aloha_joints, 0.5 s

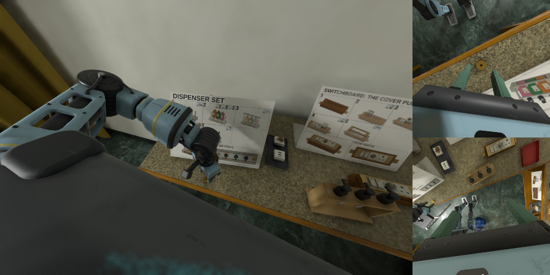R joints -2 139 35 86 135 -97 23, 438 -358 499, 0 0 -100, 0 -100 0, 110. L joints 103 36 -111 120 -106 71 56, 361 137 59, -1 0 -100, 52 85 -1, 46. Torso joints 470. Base. Head 25 50. Camera 141 33 585, 58 27 -77, 42 -91 0
[1.792, 0.629, -1.940, 2.100, -1.854, 1.245, 0.979, 0.42, -0.033, 2.422, 0.617, 1.509, 2.354, -1.694, 0.409, 1.00, 0.470, 0.000, 0.000, 0.000, 0.437, 0.874]

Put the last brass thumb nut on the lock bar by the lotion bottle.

[1.747, 0.602, -1.984, 2.046, -1.909, 1.201, 0.990, 0.42, -0.029, 2.422, 0.619, 1.508, 2.355, -1.697, 0.410, 1.00, 0.469, 0.000, 0.000, 0.000, 0.437, 0.874]
